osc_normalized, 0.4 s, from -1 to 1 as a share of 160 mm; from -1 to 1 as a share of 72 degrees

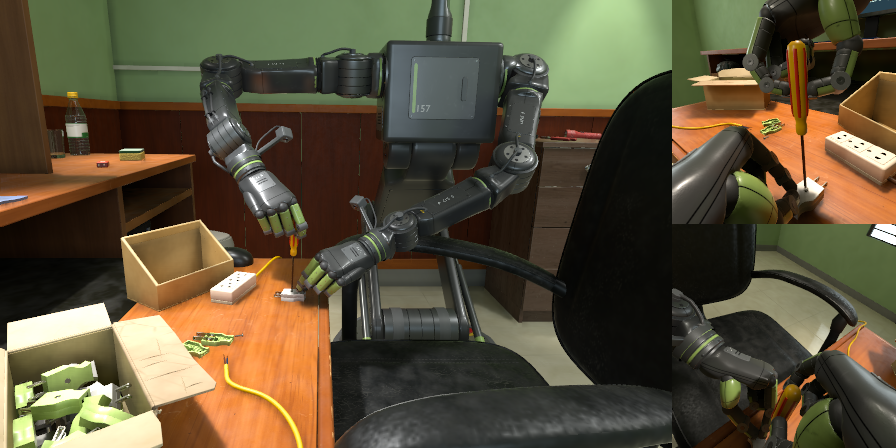R 402 -346 125, -16 31 -94, 88 48 1, 5, tips 19 31 107, 20 57 108, 7 45 63, -10 43 56, -22 42 51. L 404 -330 28, -14 -67 -73, -80 51 -31, 0, tips 18 -38 120, 19 -49 124, 6 -45 63, -10 -43 56, -22 -42 51. Camera 1155 -299 342, -97 4 -24, 4 100 1

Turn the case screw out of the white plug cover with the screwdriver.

[-0.021, 0.016, 0.006, 0.004, 0.001, 0.487, 1.00, 0.000, 0.000, 0.000, 0.000, 0.000, 0.000, 0.000, 0.000, 0.000, 0.000, 0.000, 0.000, 0.000, 0.000, 0.000, 0.002, 0.000, -0.001, 0.000, 0.000, 0.000, 1.00, 0.000, 0.000, 0.000, 0.000, 0.000, 0.000, 0.000, 0.000, 0.000, 0.000, 0.000, 0.000, 0.000, 0.000, 0.000]
